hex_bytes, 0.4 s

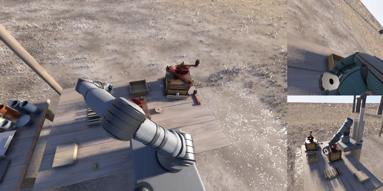R -228 553 418, -1 100 1, 42 -1 91, 35, tips 12 15 104, 18 63 105, 4 63 105. Base. Head -11 54. Camera 1524, 0 81 58, 100 0 0

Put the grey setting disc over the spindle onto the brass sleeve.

50E5FD5327FD81D8AABE48008008008008008008047F2801800800800800800
